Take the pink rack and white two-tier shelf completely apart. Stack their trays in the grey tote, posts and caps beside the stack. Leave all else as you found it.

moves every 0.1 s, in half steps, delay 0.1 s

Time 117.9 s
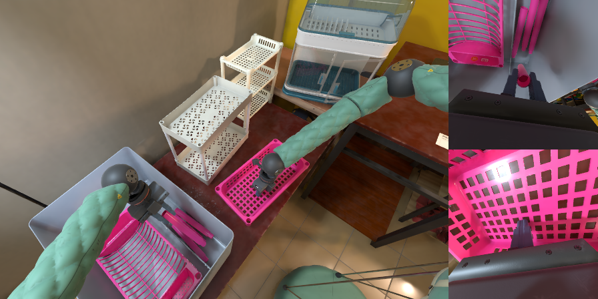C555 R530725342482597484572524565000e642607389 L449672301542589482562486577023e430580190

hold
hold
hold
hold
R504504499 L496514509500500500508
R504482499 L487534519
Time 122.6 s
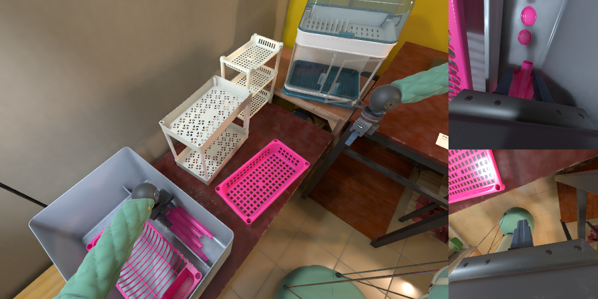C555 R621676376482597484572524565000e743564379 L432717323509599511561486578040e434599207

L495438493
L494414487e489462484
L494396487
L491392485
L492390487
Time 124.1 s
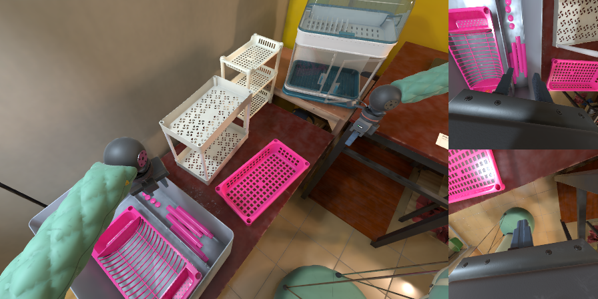C555 R621676376482597484572524565000e743564379 L445650317503600509585493552040e430572187

L608510511497536509500e496510556
L608520511499534508500
L604522512499534508500
L608526511499536508500
L606528512500536510500
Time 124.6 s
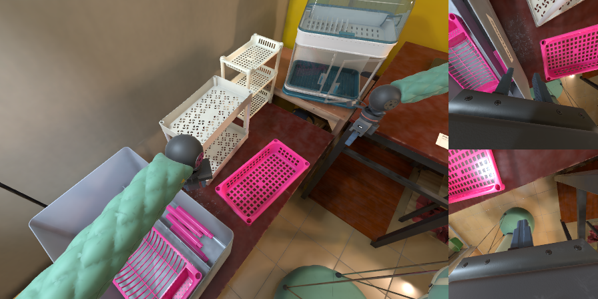C555 R621676376482597484572524565000e743564379 L474654321497600508598502521040e429576199

L604528512500534510500
L604528512499534508500
L601526510499534508500
L604528512499536508500e516526591
L600526513499534508500
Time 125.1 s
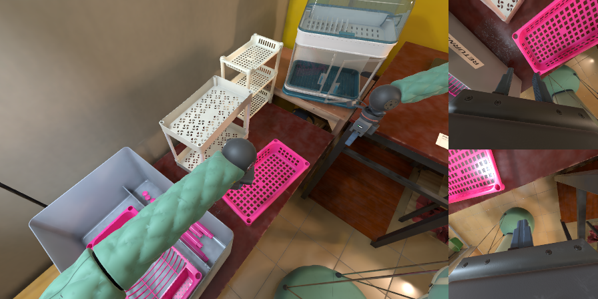C555 R621676377482597484572524565000e743564379 L502663325491599510599511488040e431584219

L604528512499536508500
L604530512499536508500
L600530513502534510500
L598536513502534510500
L594542514499534508500
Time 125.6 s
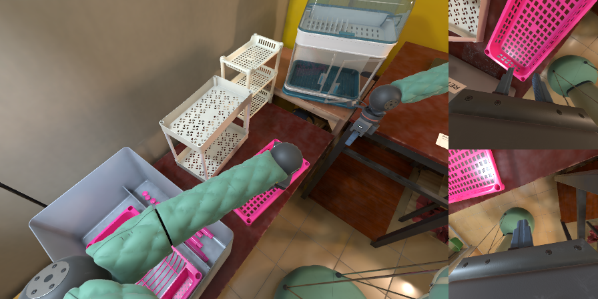C555 R621676377482597484572524565000e743564379 L530671329485598514588519456040e439592244

L590550514499534508500
L584560517499534508500
L573570520499532508500
L554582519501524506500
L531578515500516502500
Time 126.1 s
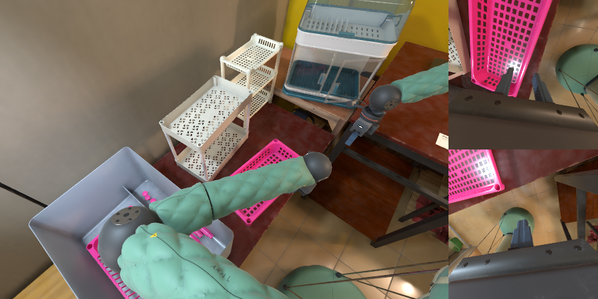C555 R621676377482597484572524565000e743564379 L552688335482597518569525432040e453603268

L512562512e524522522
L499536506502502500500e513502518
L498514500
hold
L500498498500500500500
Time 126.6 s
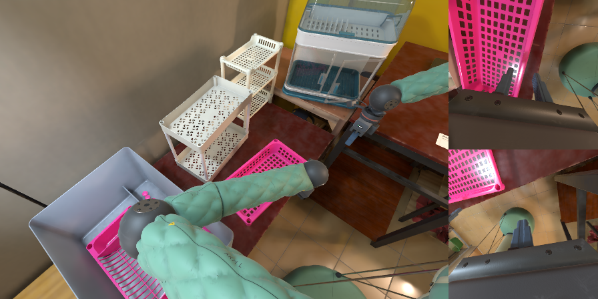C555 R621676377482597484572524565000e743564379 L555701338482597519565526428040e458607273

hold
L498506498
L494520501
L493532505e510504510
L491540508e512490524
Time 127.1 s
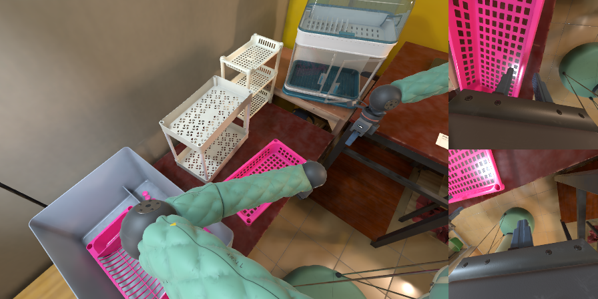C555 R621676377482597484572524565000e743564379 L554704338482597519565526428040e458608273

L491542508e513490526
L491542508e513504516
L491538506e511514506
L493536505e511518502
L494524501
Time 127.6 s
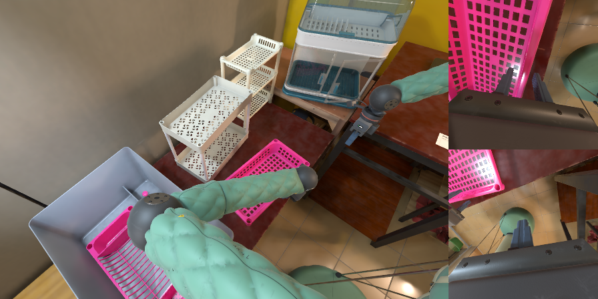C555 R621676377482597484572524565000e743564379 L552716341482597519565526428040e461608277

L498510498
hold
hold
L500496498
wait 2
L498498498
hold
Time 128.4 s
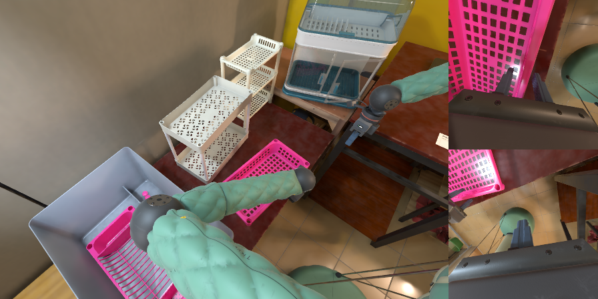C555 R621676377482597484572524565000e743564379 L552718341482597519565526428040e462610277

hold
hold
L502498498500500500460
L504498497
hold
hold
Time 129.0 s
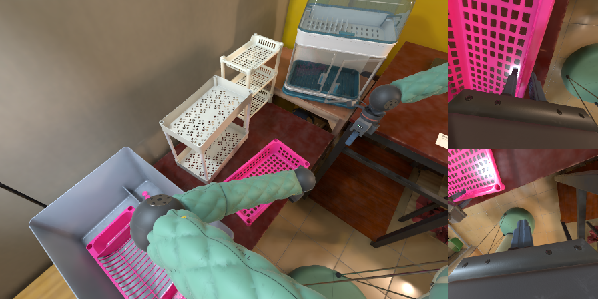C555 R621676377482597484572524565000e743564379 L552718341482597519565526428015e462610277

hold
L500494498
L500478498
L500458500
L500430498
L498408498
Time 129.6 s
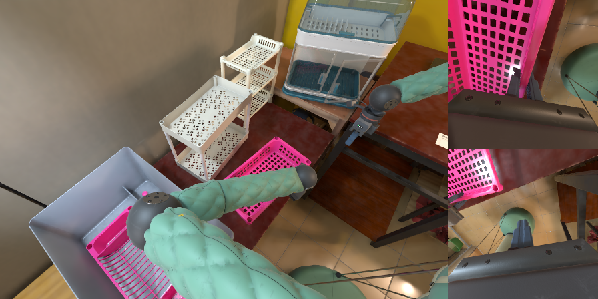C555 R621676377482597484572524565000e743564379 L552713341483597518565525428014e461608277

L498392498
L500390498e483448505
L502390498
L500388498
L498388500
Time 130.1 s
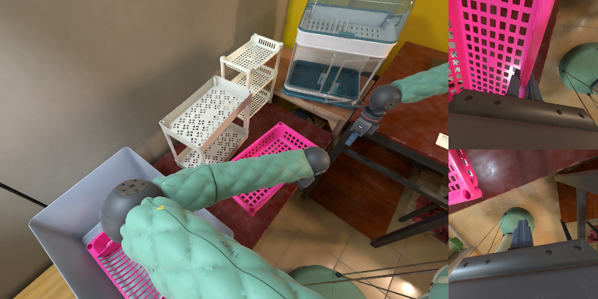C555 R621676377482597484572524565000e743564379 L552684341483597519565525428014e455593278

L498388498
L491390496
L480394491502496500500
L463396484502488500500
L449406477500478500500
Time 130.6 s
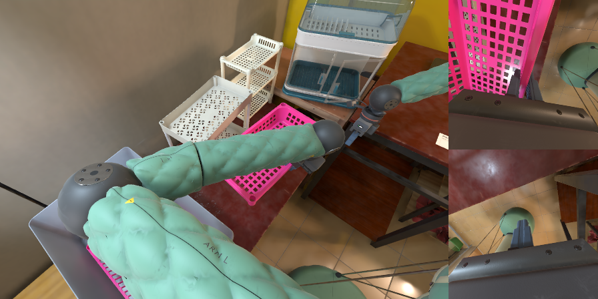C555 R621676377482597484572524565000e743564379 L549655340483597518567525430014e449576276

L436422473500470502500
L428438470500466502500
L421450465500464500500
L414458465500464500500
L410466463500464502500
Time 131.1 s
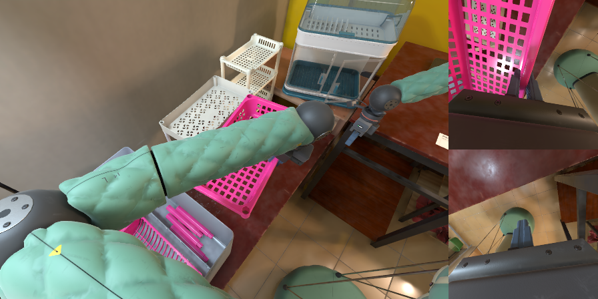C555 R621676377482597484572524565000e743564379 L530637333478597512585525453014e439565259

L410474461500464502500
L410480461502464502500
L408482462502464502500
L407484460500464500500
L409488459500466500500
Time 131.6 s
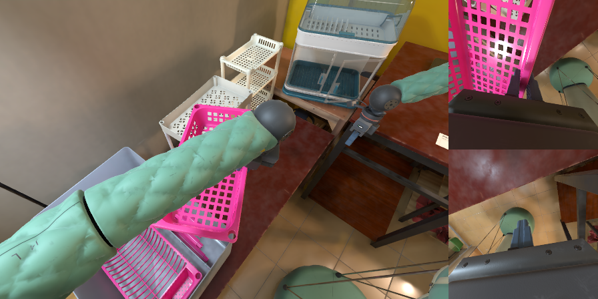C555 R621676376482597484572524565000e743564379 L505632322476597504596525485014e431561234

R500498498 L407488460500464502500
L407486460500464502500
L410486461500464502500e496490434
L408486462500464502500
L410488461500464500500
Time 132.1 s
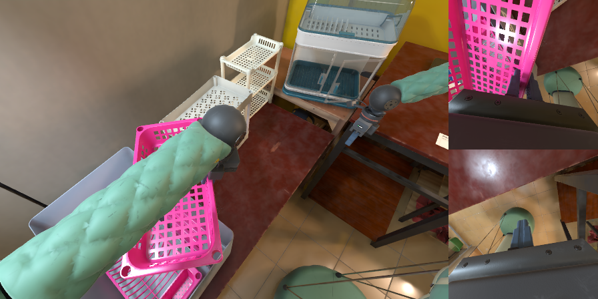C555 R621676376482597484572524565000e743564379 L480629312476597496595524519014e428560209

L409490459498464500500
L412490461498466502500
L412492463500464502500
L412500461500464502500
L410506461500464502500
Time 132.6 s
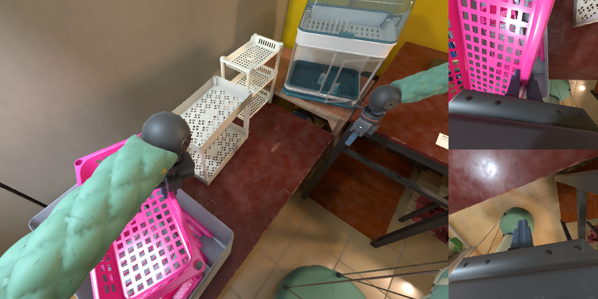C555 R621676376482597484572524565000e743563379 L456628302480597488583523550014e428559190

L414518463498464502500
L421530465498466500500e502504479
L432546470500472500500e502506489
L447558477500478502500
L469558485498486502500
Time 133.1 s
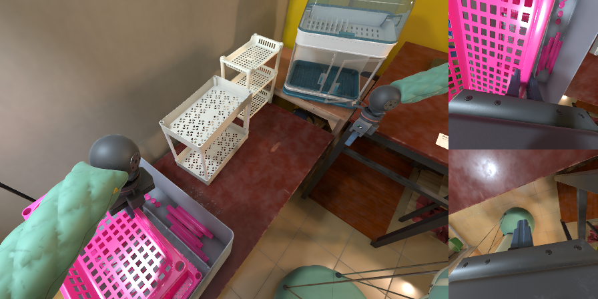C555 R620676376482597484572524565000e743564379 L434637292485597482564523573014e430560178

L488546492498494502500
L500524498
hold
hold
hold
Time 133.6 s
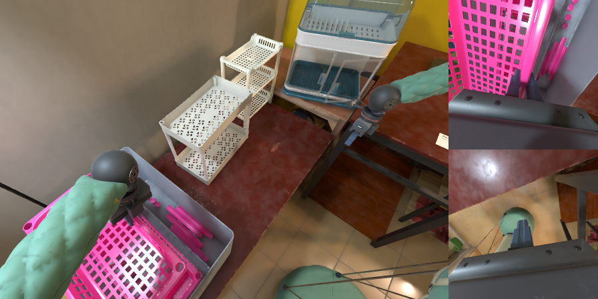C555 R620676376482597484572524565000e743564379 L431646291485597481561524576014e430563178

hold
hold
hold
L504496501
hold
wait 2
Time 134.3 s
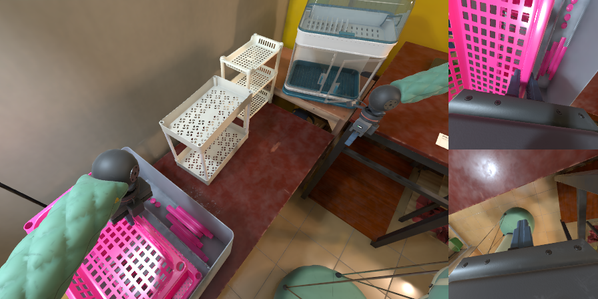C555 R620676376482597484572524565000e743564379 L431646291485597481561524576014e430563179

L502512498
L504534497498500502500
L504560499496500503500
L504580499
L504590499498500502500e495522541
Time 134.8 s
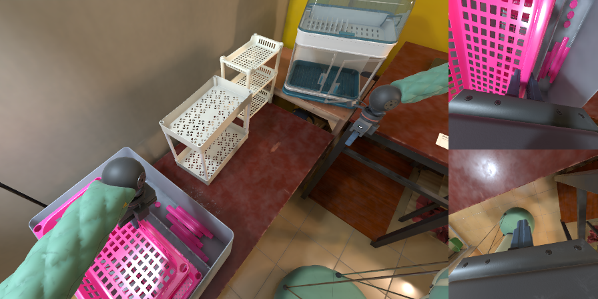C555 R621676376482597484572524565000e743564379 L431657292485597480561525575014e430565181

L502594498
L504592499
L504596497
L502588498
L502580498
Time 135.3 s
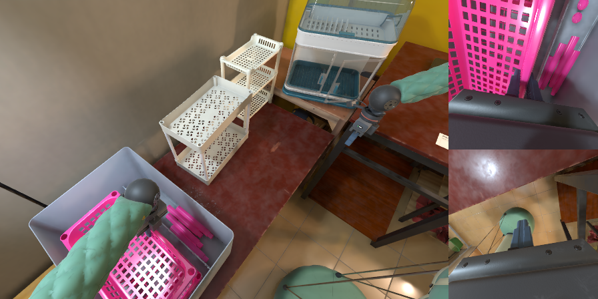C555 R620676376482597484572524565000e743564379 L432684292484597480561525575014e430573189

L502562498
L502544498
L502530498
L502524500
L502512500e500508522
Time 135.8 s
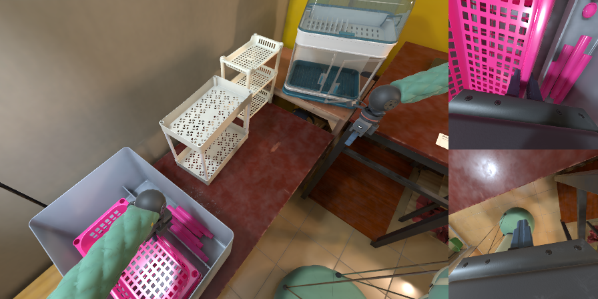C555 R620676376482597484572524565000e743564379 L432699291484597480560525576014e430579194

Le499502518
hold
L502496498
hold
hold
L502496498
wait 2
L500496498500500500516
hold
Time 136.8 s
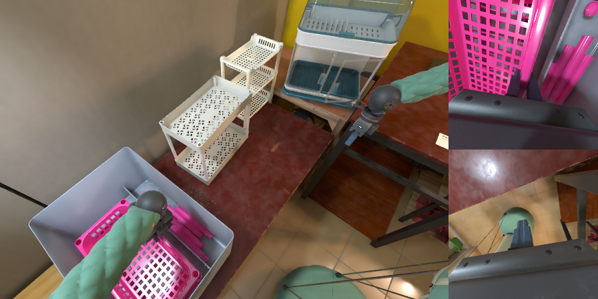C555 R621676376482597484572524565000e743564379 L432700291484597480560525576014e430580195

hold
hold
R490498500 L504486499
R470496501 L507466505
R440494507503498504500 L510438512
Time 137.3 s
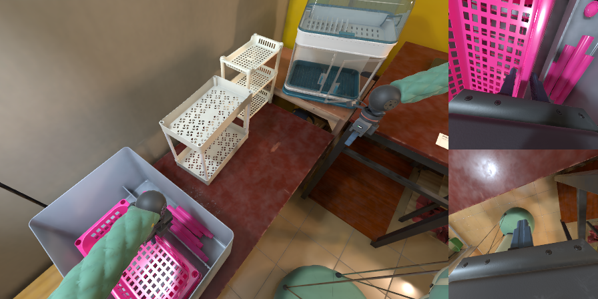C555 R620676376482597484572524565000e742564379 L432699291484597480560525576030e430579195

R414494509507496505500 L513414518500498500500
R398494510510496508500e406504551 L517402529502492500500
R390492511512496510500 L522398541502482502500e494472523
R391492513512494510500 L523404551504474501500
R390490511512494512500 L523410563506468501500
